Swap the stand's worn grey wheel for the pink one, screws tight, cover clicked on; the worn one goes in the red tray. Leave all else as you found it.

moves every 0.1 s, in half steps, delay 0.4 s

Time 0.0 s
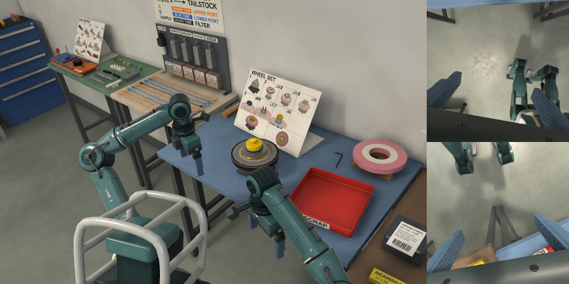C535 R511697411500600500452500588110e542675350 L460677477500600500548500412110e392651465

hold
E491503
E467510
E434520
E402529
E378536
E367539
E371538
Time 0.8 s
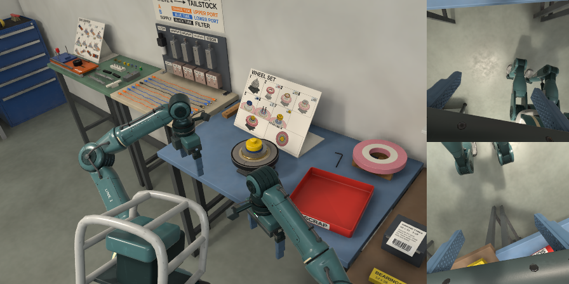C535 R511697411500600500452500588110e542675350 L460677477500600500548500412110e392651465

E390533
E421524
hold
hold
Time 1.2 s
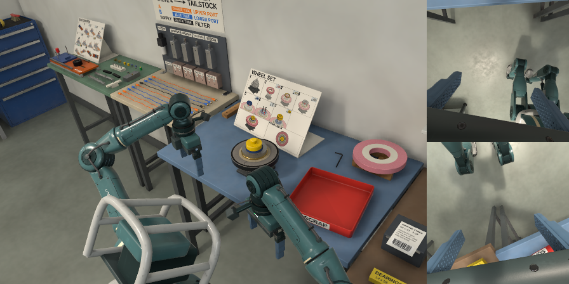C535 R511697411500600500452500588110e542675350 L460677477500600500548500412110e392651465

hold
hold
hold
hold
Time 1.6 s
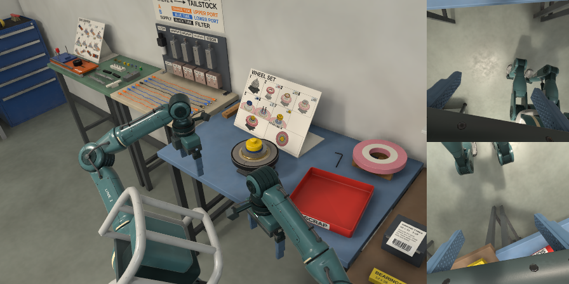C535 R511697411500600500452500588110e542675350 L460677477500600500548500412110e392651465

hold
R500498500 L500498500
R500488500e500488500 L500488500e500488500
R500474500e500474500 L500476500e500474500
R500462500e500464500 L500462500e500464500
R500454500e498456501 L500452500e502456499
R500450500e498454501 L500450500e503454497
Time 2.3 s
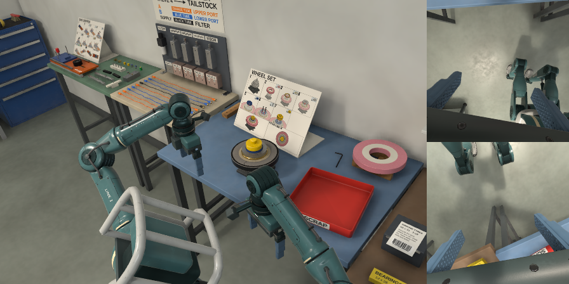C535 R511696411500600500452500588110e542673351 L460676477500600500548500412110e392650465

R500456500e498458499 L500456500e501458498
R500462500e500460500 L500462500e500462500
R500462500e500462500 L500462500e500462500
R500462500e500462500 L500462500e500462500
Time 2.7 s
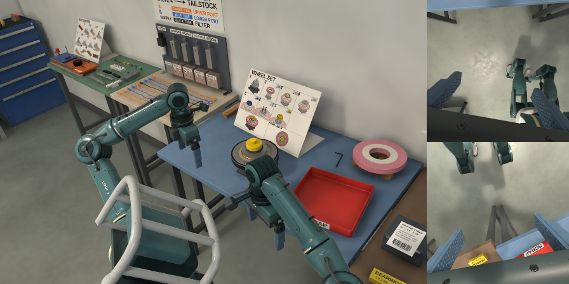C535 R511687411500600500452500588110e541667351 L460667477500600500548500412110e392643465

R500464500e500462500 L500464500e500462500
R500464500e500462500 L500464500e500462500
R500464500e502464501 L500464500e499462502
R500462500e502462501 L500462500e499460502
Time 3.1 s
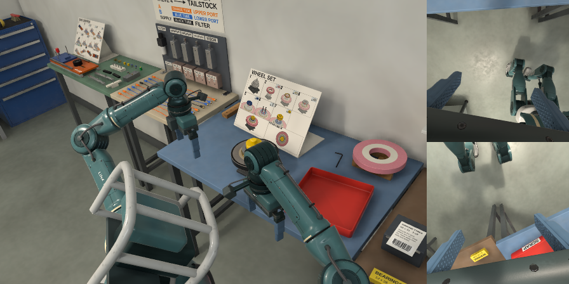C535 R511678411500600500452500588110e541658351 L460658477500600500548500412110e392634464

R500468500e502464499 L500466500e497462503
R500480500e502474499 L500480500e497474503
L500494500
hold
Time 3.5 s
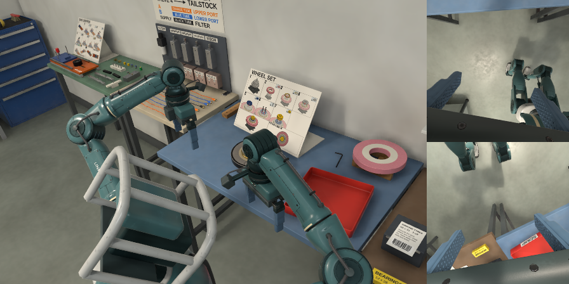C535 R511669411500600500452500588110e541647351 L460648477500600500548500412110e392623464

R500498500 L500498500
hold
hold
hold
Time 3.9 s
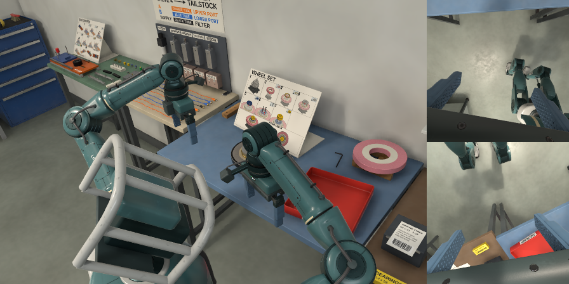C535 R511667411500600500452500588110e542644350 L460646477500600500548500412110e392620465

B503503502
B507508505
B511512507
B515516510
B519521512
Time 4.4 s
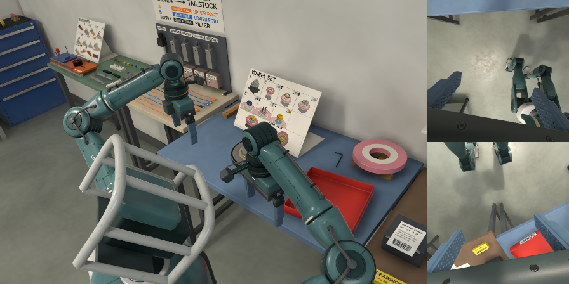C535 R511666411500600500452500588110e542644350 L460646477500600500548500412110e392620465

B522525514
B525528517
B527530519
B529532520
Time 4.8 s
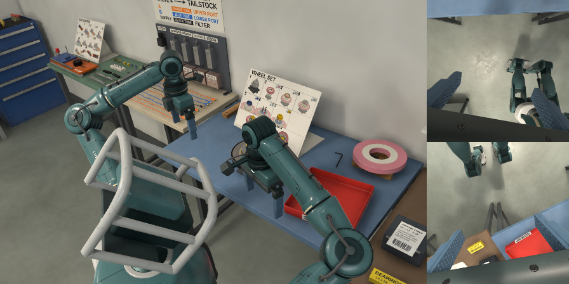C535 R511666419500600500451500587110e544644359 L459646484500600501550500413110e391620470

B531535521
B532536522
B533537522
B533537522
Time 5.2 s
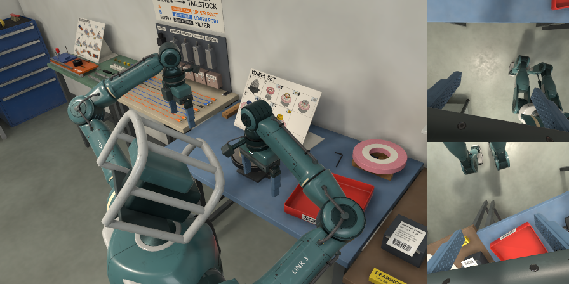C535 R512666438500600500446500584110e547644380 L456646501500600501554500416110e389620484

B533537522
B532536521
B530534520
B528532519
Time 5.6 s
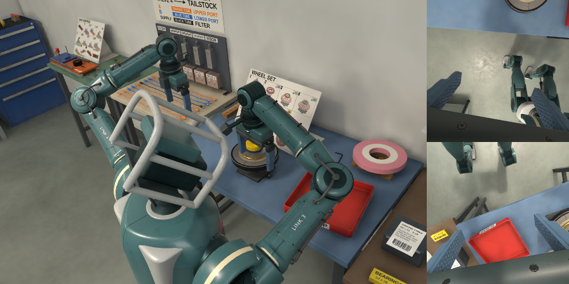C535 R511666467500600500440500580110e550644416 L450646525500600500560500420110e384620505

B526529518
B524526516
B521523514
B517519512
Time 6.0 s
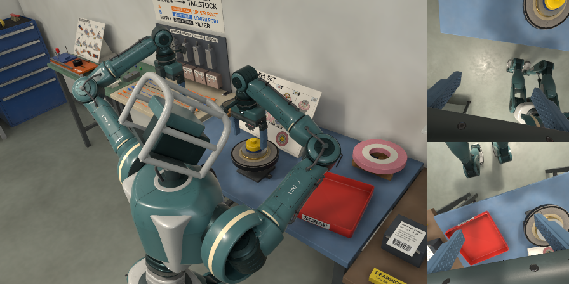C535 R508666492500600500435500576110e551644443 L444646546500600500565500424110e379620521

B513515509
B510510506
B506505503
B504502501
